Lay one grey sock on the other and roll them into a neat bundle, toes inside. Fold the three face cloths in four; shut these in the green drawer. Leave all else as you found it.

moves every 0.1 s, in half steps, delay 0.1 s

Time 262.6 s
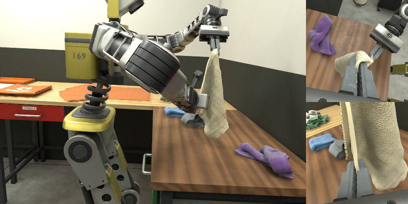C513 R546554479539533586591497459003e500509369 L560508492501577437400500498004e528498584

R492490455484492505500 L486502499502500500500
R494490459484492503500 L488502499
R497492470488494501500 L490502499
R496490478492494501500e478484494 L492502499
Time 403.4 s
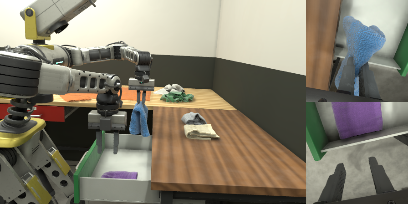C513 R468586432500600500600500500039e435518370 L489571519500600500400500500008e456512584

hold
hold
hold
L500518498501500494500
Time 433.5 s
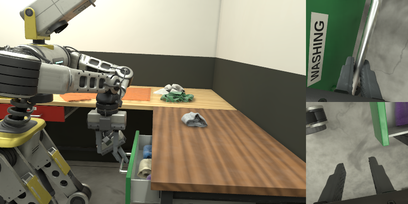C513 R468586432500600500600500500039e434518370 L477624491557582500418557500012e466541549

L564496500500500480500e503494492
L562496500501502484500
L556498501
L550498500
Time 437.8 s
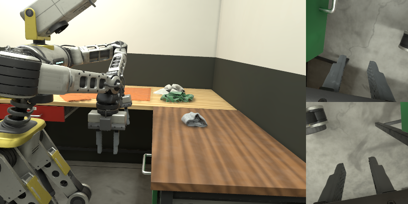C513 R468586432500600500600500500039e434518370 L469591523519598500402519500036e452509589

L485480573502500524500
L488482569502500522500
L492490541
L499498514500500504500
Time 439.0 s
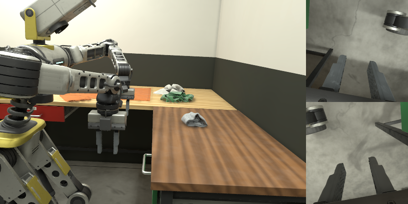C513 R468586432500600500600500500039e434518370 L465586540500600500400500500036e438508603

hold
hold
hold
hold
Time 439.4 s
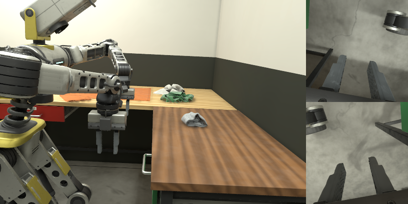C513 R468586432500600500600500500039e434518370 L465586540500600500400500500036e438508603

done
